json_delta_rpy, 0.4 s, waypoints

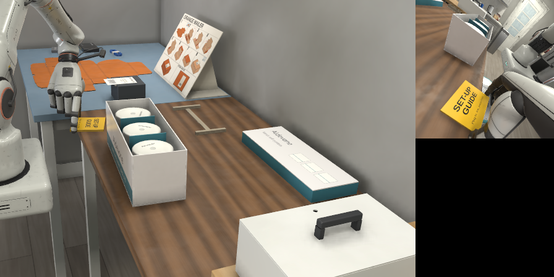R 318 425 19, -1 1 -100, -24 -97 0, 73, tips 22 1 177, 21 127 178, 9 63 93, -14 59 83, -30 58 75. Base. Camera 115 -1153 655, 37 84 -41, 92 -38 5

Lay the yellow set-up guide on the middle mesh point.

{"arm": {"position": {"x": -14.9, "y": -12.3, "z": 1.2}, "rotation": {"roll": -0.4, "pitch": -0.1, "yaw": 13.6}, "grip": 0.42, "thumb": {"thumb_x": -0.5, "thumb_y": 6.2, "thumb_z": 0.4}, "index": {"index_x": 0.2, "index_y": -5.1, "index_z": 0.3}, "middle": {"middle_x": 0.0, "middle_y": -0.1, "middle_z": -0.1}, "ring": {"ring_x": -0.6, "ring_y": 1.0, "ring_z": -0.6}, "little": {"little_x": 0.6, "little_y": -0.3, "little_z": 0.6}}, "base": {"forward": 0.1, "left": 0.1, "turn_left": 0.0}}
